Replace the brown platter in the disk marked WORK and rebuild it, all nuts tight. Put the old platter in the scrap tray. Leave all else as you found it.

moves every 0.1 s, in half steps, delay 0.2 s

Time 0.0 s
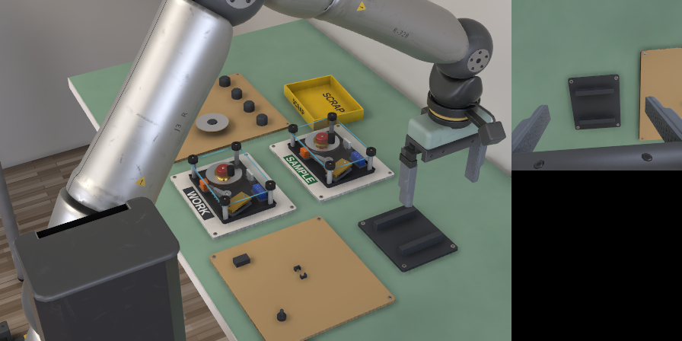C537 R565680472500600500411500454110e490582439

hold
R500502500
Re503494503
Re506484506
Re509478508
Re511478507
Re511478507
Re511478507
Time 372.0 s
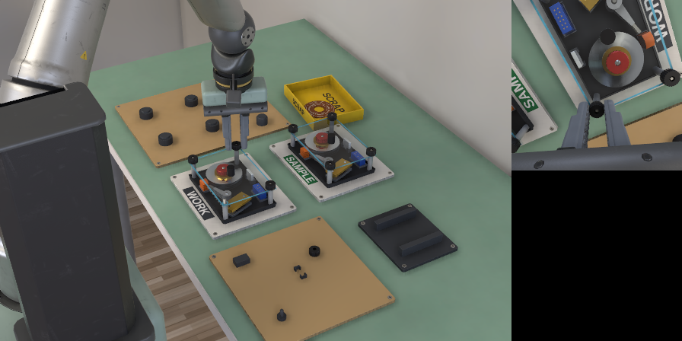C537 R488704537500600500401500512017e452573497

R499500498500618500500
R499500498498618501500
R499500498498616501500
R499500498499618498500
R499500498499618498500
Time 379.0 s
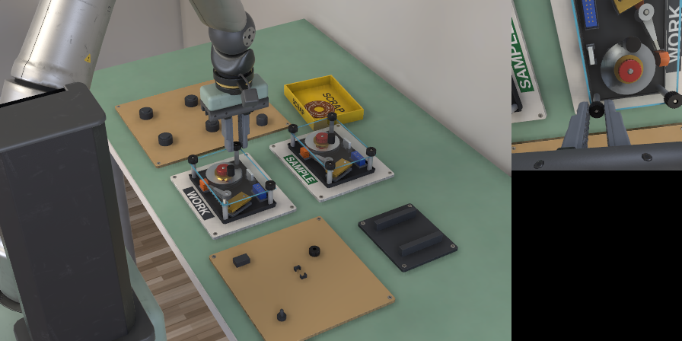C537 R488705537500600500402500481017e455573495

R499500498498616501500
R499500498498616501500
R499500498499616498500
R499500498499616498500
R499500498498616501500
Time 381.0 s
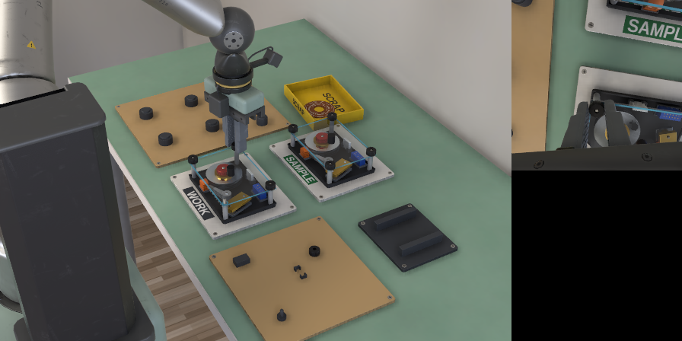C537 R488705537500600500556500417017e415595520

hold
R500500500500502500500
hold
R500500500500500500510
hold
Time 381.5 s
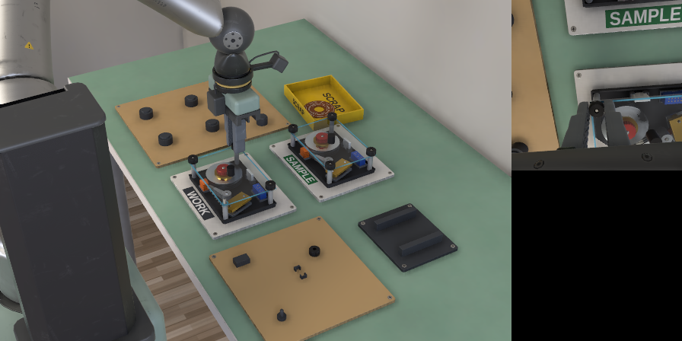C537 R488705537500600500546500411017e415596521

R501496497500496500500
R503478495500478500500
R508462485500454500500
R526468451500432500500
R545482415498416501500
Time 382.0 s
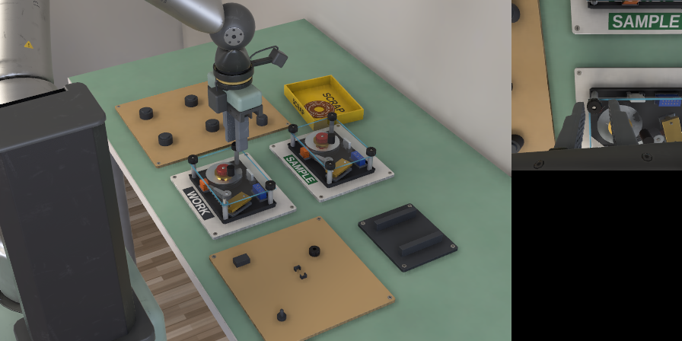C537 R489700536500600500561500421027e416591518

R556494397499404503500e580450463
R557498392501394502500e588452456
R556500391500388500500e594452445
R556500391500386500500e595456437
R557500392500388500500
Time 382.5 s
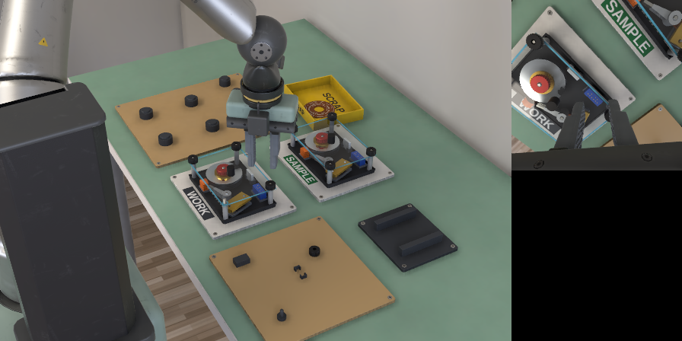C537 R503698509500600500600500502027e437577506

R557502392500390500500
R554516397500398500500
R549534408500408500500
R533546441498424501500
R514546472498440501500
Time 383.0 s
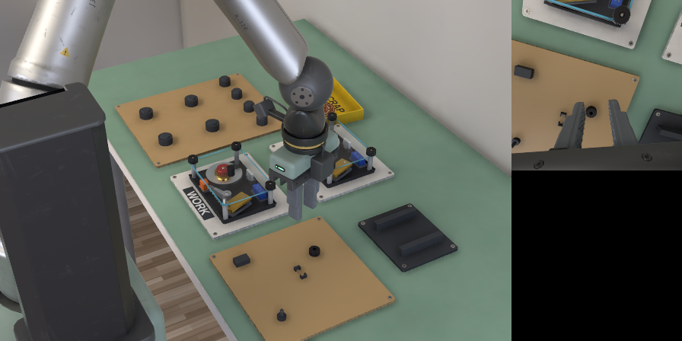C537 R518702480500600501554499584027e463572488

R502528493500466500500
R499510498
hold
hold
R500512500
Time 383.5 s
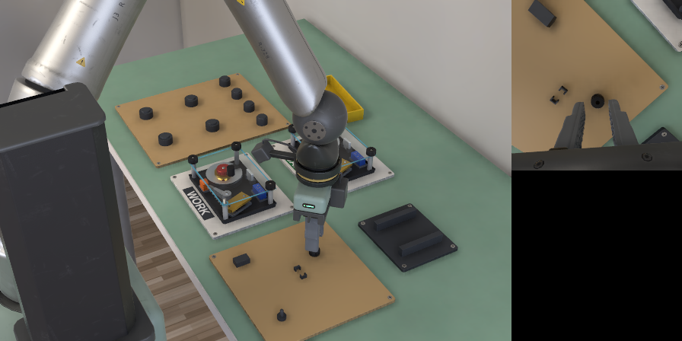C537 R520708477500600500528500596027e471574485

R501524502
R503526501
R500520500
R500512500
R500506500
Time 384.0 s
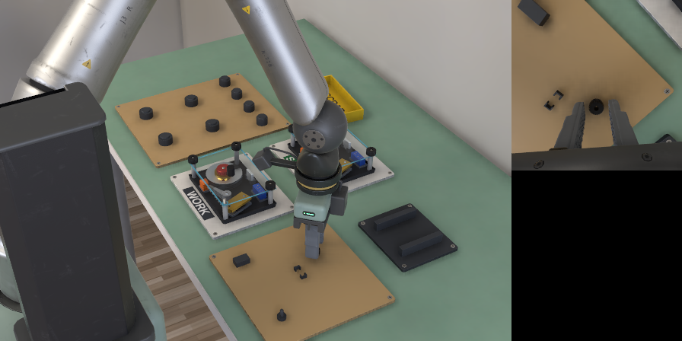C537 R520713477500600500528500596027e474577486

hold
R498502501
hold
R500500500
R500500500500500500483
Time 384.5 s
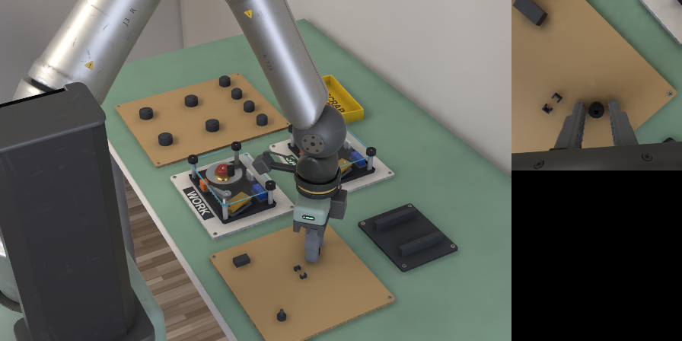C537 R520714477500600500528500596027e475578486

R500500500
hold
hold
R500498500500492500493
R500492500500454500500
R500482500500416500500
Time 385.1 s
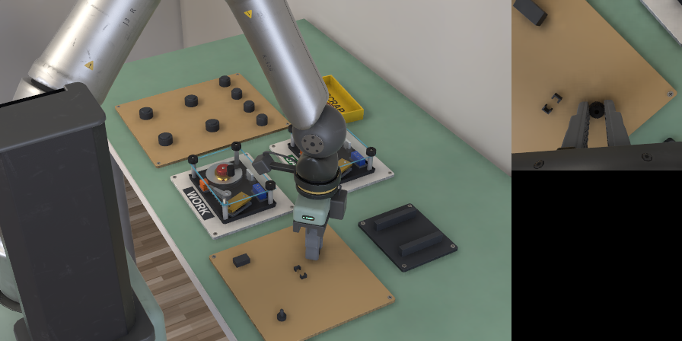C537 R520714477500600500528500596017e475578486

R500474500500398500500
R496470501500394500500
R491462505500394500500
R482456510500394500500
R468458519501394502500
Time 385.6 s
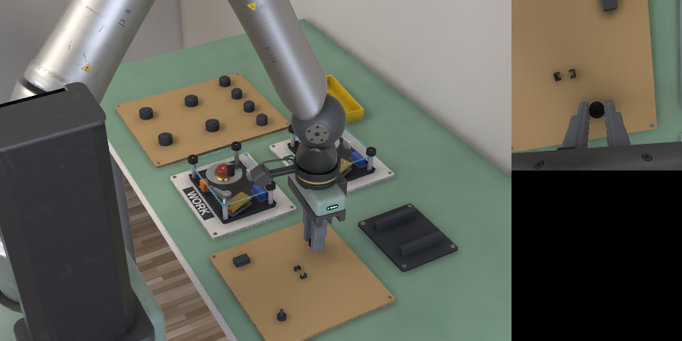C537 R519708477500600500447500585017e473570475

R458466525501394502500
R452476527500394500500
R447484530500394500500
R446492533500394500500
R446496533500394500500
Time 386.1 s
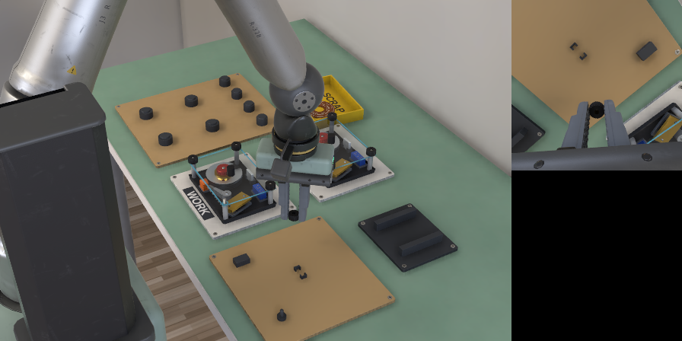C537 R509699483500600500400500499017e464563467

R445498531501394502500
R445500531501394502500
R446502533500394500500
R449502532500394500500
R456504525501394502500
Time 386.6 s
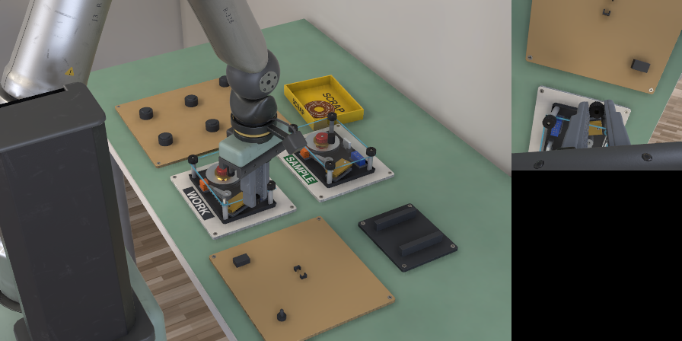C537 R494698492500600500448500414017e460560464

R465510520501394502500
R477514512501394502500
R489516506502402499500
R498510501502440499500
R500504500500480500500
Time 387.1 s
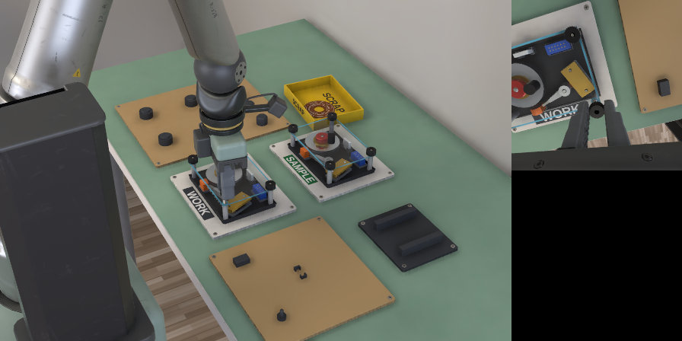C537 R484700498500600500546500411017e463561463

hold
hold
R500502500500500500500
R500506500
R500508500
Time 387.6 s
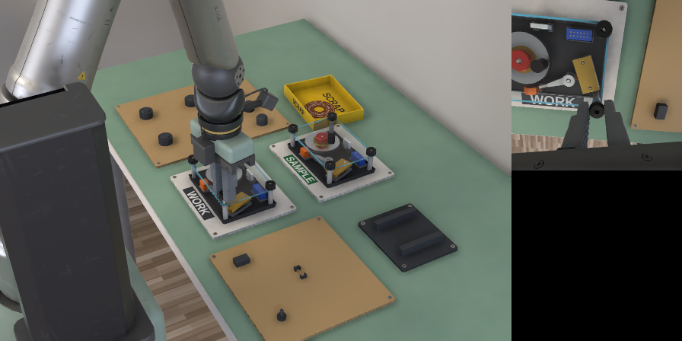C537 R484702498500600500561500420017e464562463

R500506500
R500506500
R500508500
R500508500
R500506500
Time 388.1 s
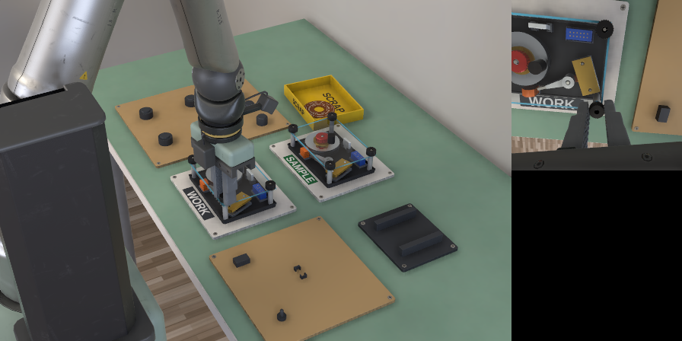C537 R484703498500600500560500420017e465563465

hold
hold
R500504500500550500500
R500504500500600500500
R500504500500616500500
R500504500500618500500
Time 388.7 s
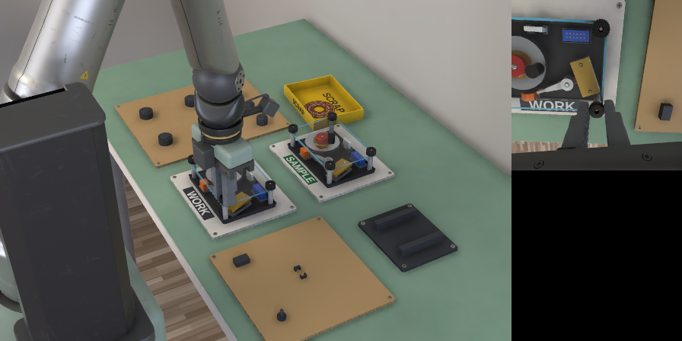C537 R484704498500600500538500408016e463563467

R500504500500620500500
R500504500500620500500
R500504500500618500500
R500504500500618500500e474502530
R500504500500620500500
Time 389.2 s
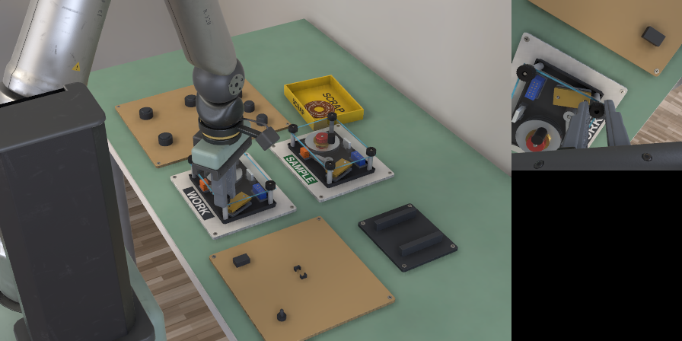C537 R484704498500600500434500425016e457562473

R500504500500620500500
R500504500500620500500
R500504500500620500500
R500504500500620500500
R500504500500620500500
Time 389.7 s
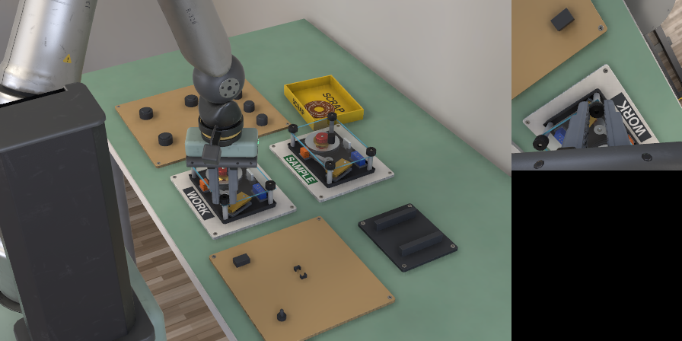C537 R484704498500600500404500527016e451563480

R502504499499620498500
R502504499497618499500
R502504499500620500500
R502504499500620500500
R502504499499620498500
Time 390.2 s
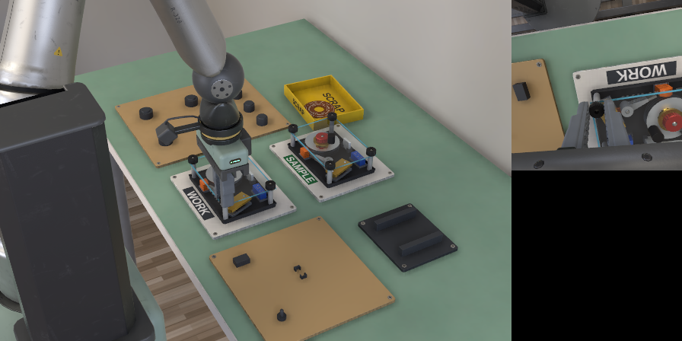C537 R484704498500600500482500598016e444565487

R502504499499620498500
R502504499500620500500
R502502499498620501500
R502502499497618499500
R502502499499618498500
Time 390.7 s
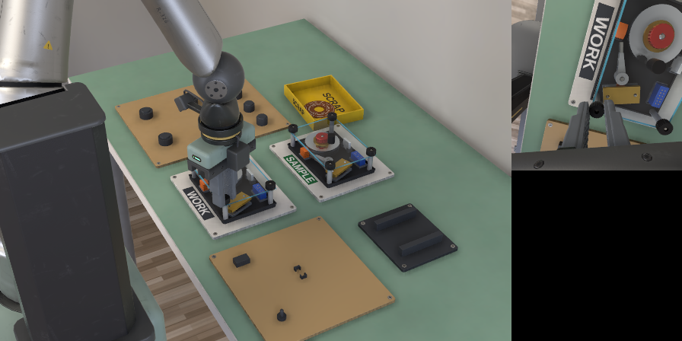C537 R484704498500600501581500559016e435569496

R502502499499620498500e461532542
R501502497500620500500
R499502498499620498500
R499502498497618499500
R499502498498618501500
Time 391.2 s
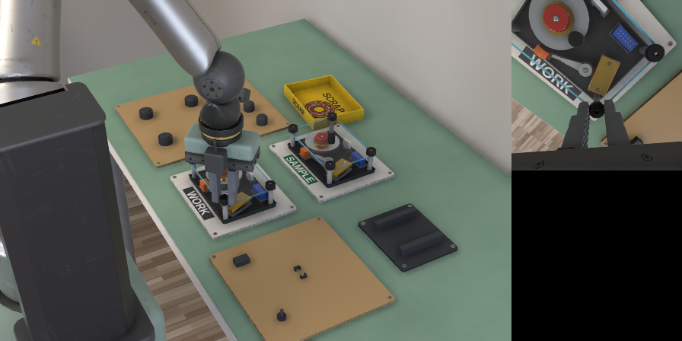C537 R484704498500600501588501452017e425577507

R500502500500610500500
R500502500500568500500
R500502500498524501500
hold
R500502500500500500500
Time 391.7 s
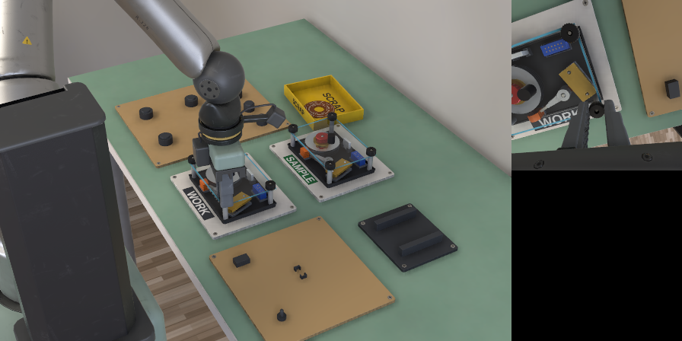C537 R484704498500600500521501402016e420584512

hold
hold
R500502500500488500510
R500502500500472500508
R500500500500438500500e509486489
R500500500500402500500
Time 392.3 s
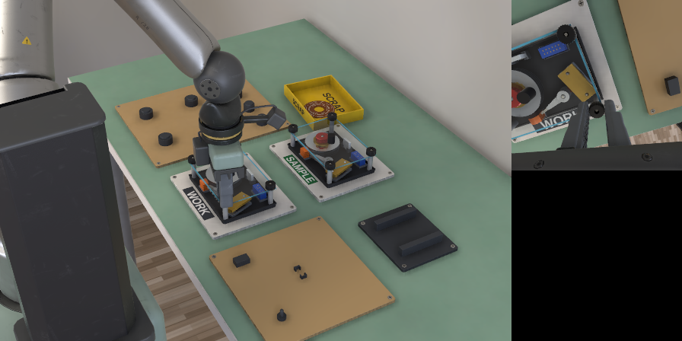C537 R484704498500600500526500403026e420583512

R500500500500386500500
R500500500500384500500
R500500500500384500500
R500500500500384500500
R500498500501384502500
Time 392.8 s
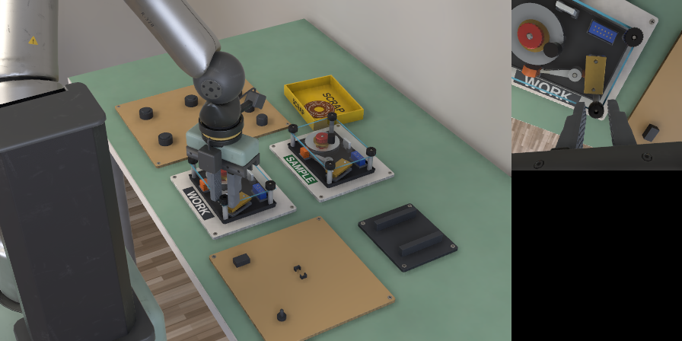C537 R484704498500600500594500465024e428575504

R499498498501384502500
R500500500500384500500
R500500500500384500500
R500500500500384500500
R500500500501384502500
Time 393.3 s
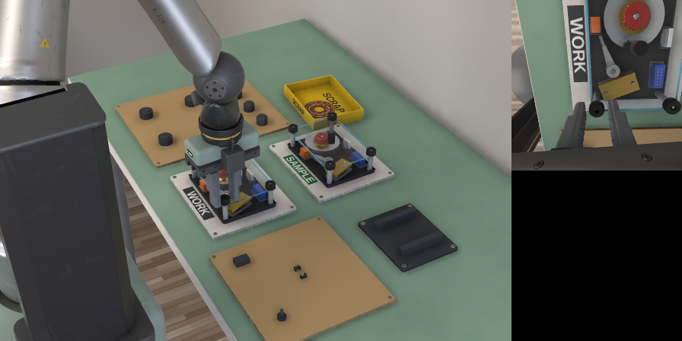C537 R484704498500600500573500568024e437568494

R500500500501384502500
R500500500500384500500
R500500500500384500500
R500500500500386500500
R502500499500386500500
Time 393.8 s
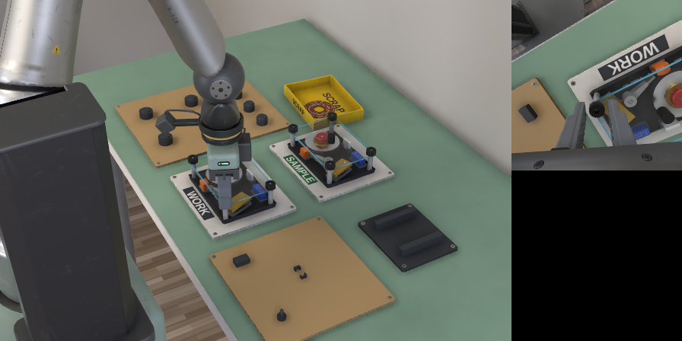C537 R484704498500600500471500596024e446564485

R500500500500384500500
R500500500501384502500
R500500500501384502500
R500500500500384500500
R500500500500386500500
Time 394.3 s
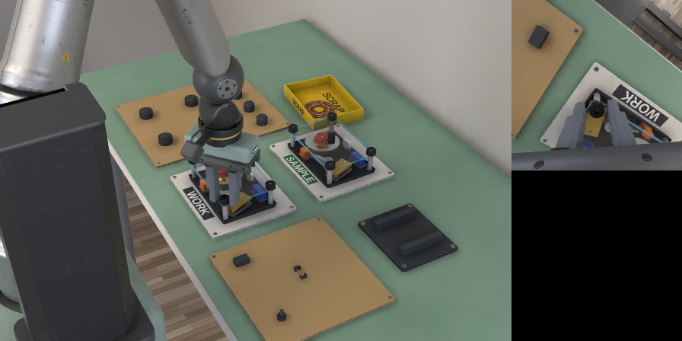C537 R484704498500600500402500518024e453563478

R500500500500386500500
R500500500500384500500e516500484
R499500498500384500500
R500500500500384500500
R500500500500386500500
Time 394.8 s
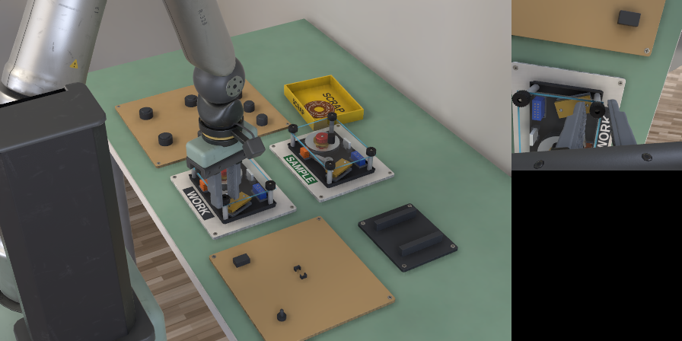C537 R484704498500600500440500420024e458562473

R498502501500386500500
R500502500501384502500
R502500499501392502500
R500498500500434500500
R498500501500478500500
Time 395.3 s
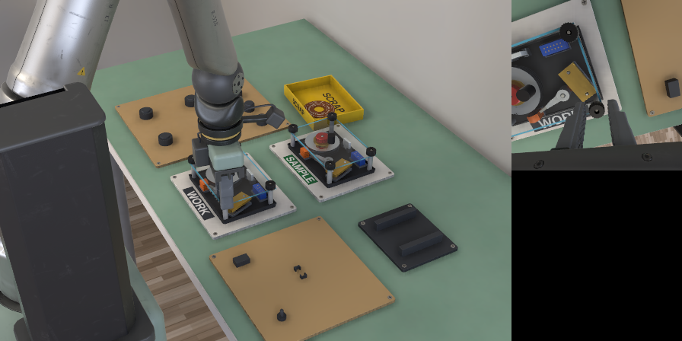C537 R484704498500600500544500410024e465563466

hold
R502500499
R500500500500504500487
R500500500500510500500
R500500500500526500500
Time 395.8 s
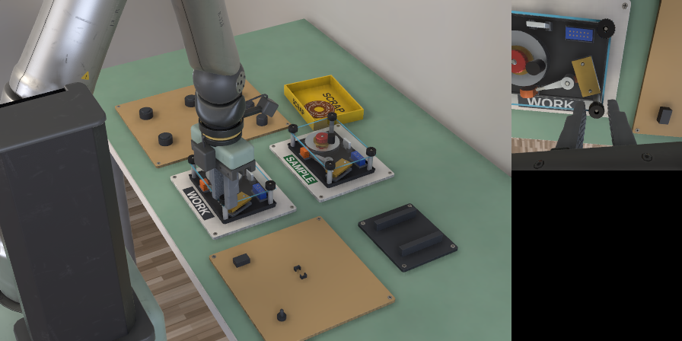C537 R484704498500600500561500421024e466563466

R500500500500562500500
R500500500500598500500
R500500500499614498500
R500500500499618498500
R500500500500618500500
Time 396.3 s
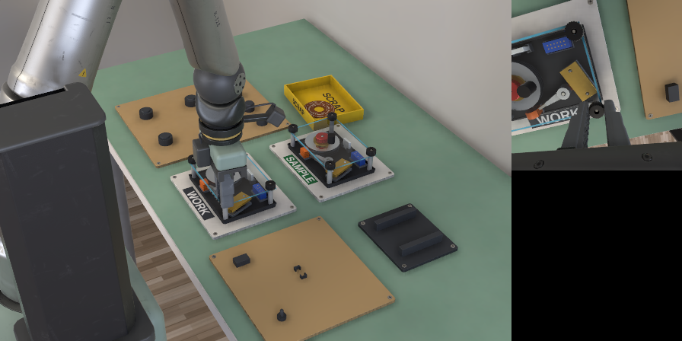C537 R484704498500600500508500400017e462563469

R500500500500616500500
R500500500500616500500
R500500500500618500500
R500500500500618500500e472502528
R500500500500618500500
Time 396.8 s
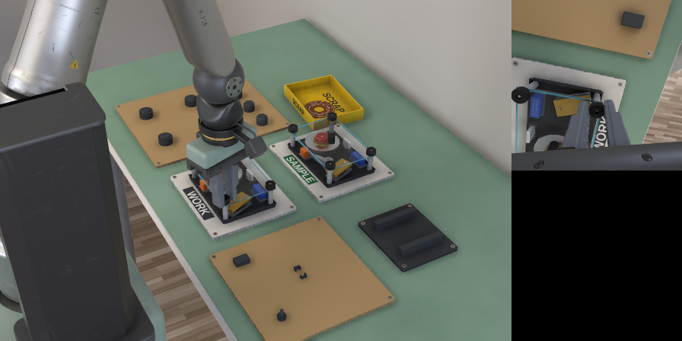C537 R484704498500600500414500449017e456563475

R500500500498616501500
R500500500498616501500
R500500500500616500500
R500500500499618498500
R500500500499618498500
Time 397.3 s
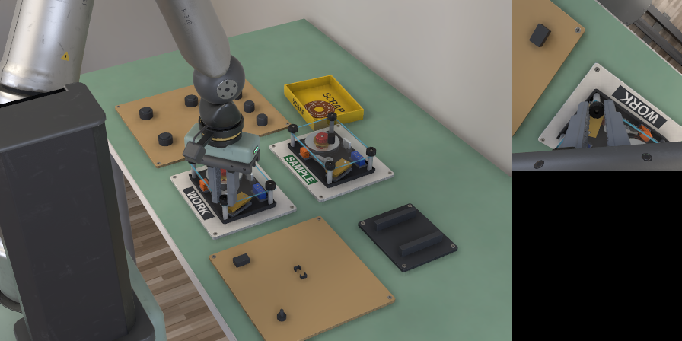C537 R484704498500600500417500556017e449564483

R500500500500616500500
R500500500500616500500
R500500500500618500500
R500500500500618500500
R500500500500616500500
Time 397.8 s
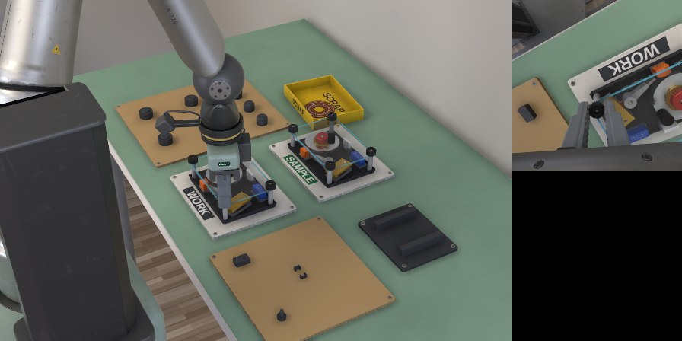C537 R484704498500600500514500599017e441566491

R500500500498616501500
R500500500498618501500
R500500500499618498500
R500500500499616498500
R500500500500618500500e461532541
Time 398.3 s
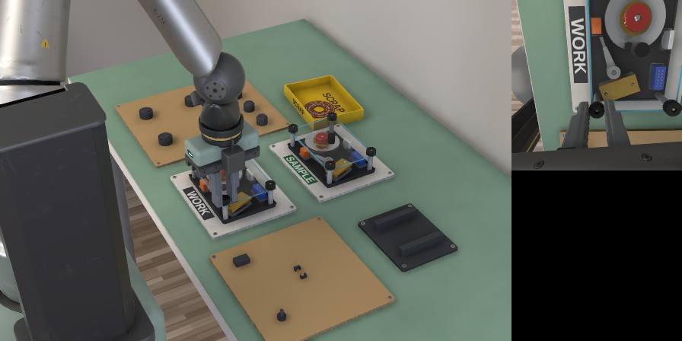C537 R484704498500600500595500530017e432572500

R500500500500618500500
R500500500498618501500
R500500500498618501500
R500500500497616499500
R500500500499610498500
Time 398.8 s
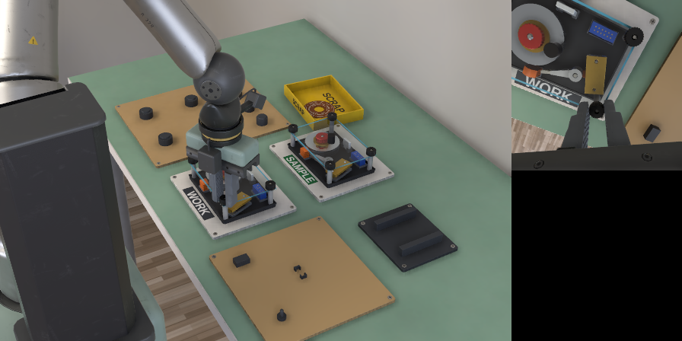C537 R484704498499600500569501427017e422581510

R500500500499568498500
R500500500500524500500
hold
hold
R500500500500490500510
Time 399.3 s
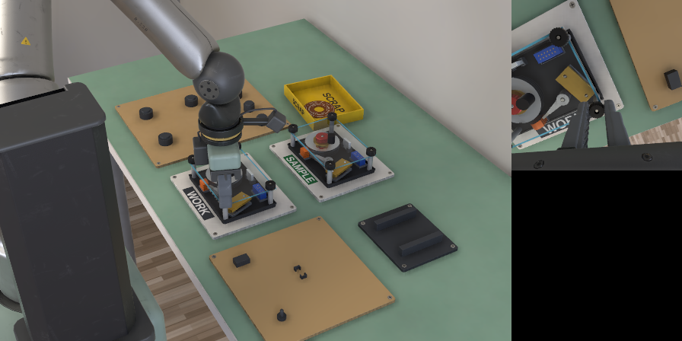C537 R484704498500600500511500401017e419585514

R500500500500474500508
R500500500500436500500
R500500500500400500500
R499500498500386500500
R499500498500384500500e527470472
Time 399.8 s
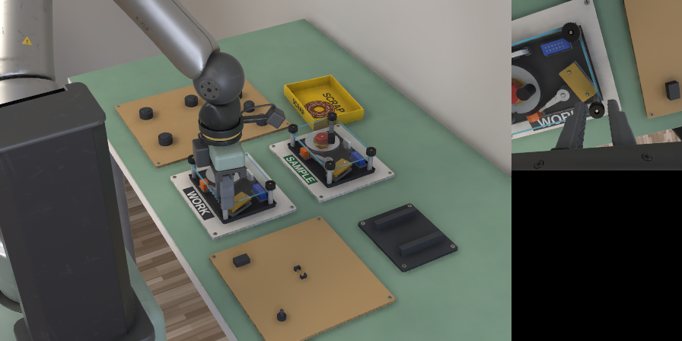C537 R484704498500600500545500411025e422581510

R500500500500382500500
R500500500500380500500
R502498499500382500500
R500498500500382500500
R500500500500384500500
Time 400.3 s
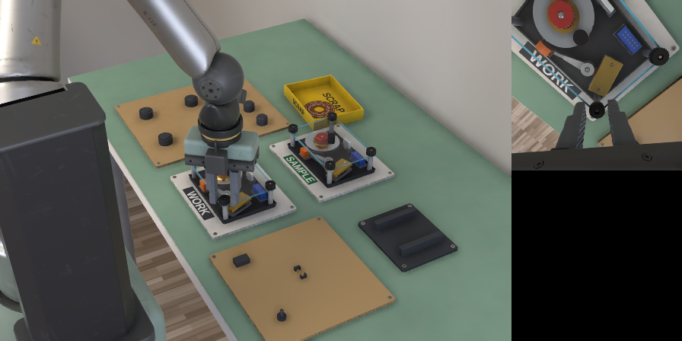C537 R484705498500600500600500502025e431573501

R500500500501382502500
R500500500501382502500
R500500500500382500500
R500500500500384500500
R500500500500384500500
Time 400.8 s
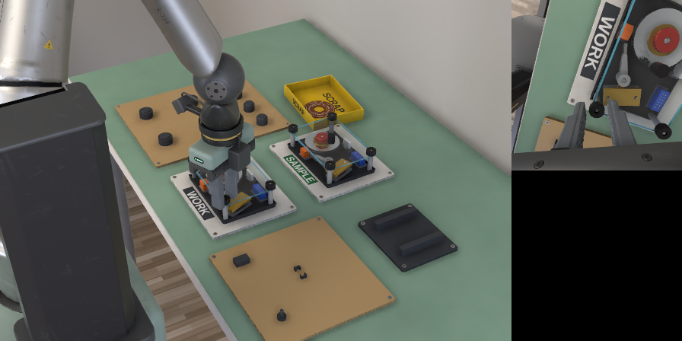C537 R484704498500600500542500591025e440567491

R500500500500382500500
R500500500500382500500
R500500500500384500500
R500500500500384500500
R499500498500382500500
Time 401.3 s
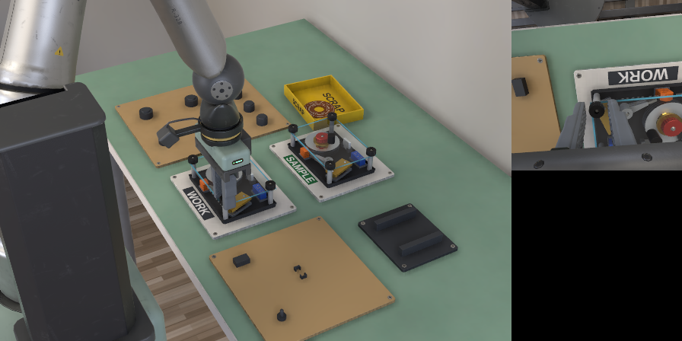C537 R484705498500600500436500577025e448564483

R500500500498384501500
R500500500500384500500
R500500500500382500500
R499500498500384500500
R500500500500384500500
